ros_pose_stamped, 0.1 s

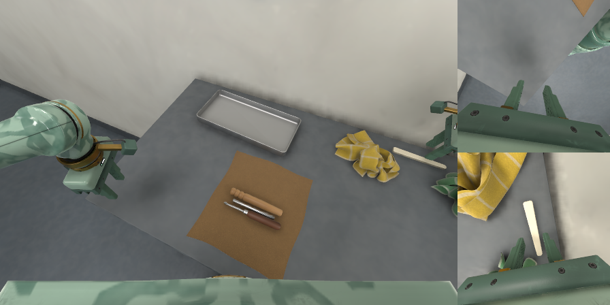R 478 -602 921, 13 -6 -99, 88 -46 14, 37. L 340 274 965, 0 0 -100, -100 3 0, 40. Base. Head 0 55. Camera 120 0 1419, 57 0 -82, 0 -100 0
right_pose: {position: {x: 0.4775, y: -0.6022, z: 0.9210}, orientation: {x: 0.853, y: 0.517, z: 0.041, w: 0.059}}
right_gripper: {position: 0.0371}
left_pose: {position: {x: 0.3399, y: 0.2741, z: 0.9653}, orientation: {x: 0.697, y: -0.717, z: 0.000, w: 0.002}}
left_gripper: {position: 0.0398}
base: {forward: 0.0000, left: 0.0000, turn_left: 0.000}
head: {pan: 0.000, tilt: 0.960}

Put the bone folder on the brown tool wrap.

right_pose: {position: {x: 0.4779, y: -0.6033, z: 0.9135}, orientation: {x: 0.853, y: 0.517, z: 0.041, w: 0.059}}
right_gripper: {position: 0.0331}
left_pose: {position: {x: 0.3398, y: 0.2742, z: 0.9651}, orientation: {x: 0.697, y: -0.717, z: 0.000, w: 0.002}}
base: {forward: 0.0000, left: -0.0001, turn_left: 0.000}
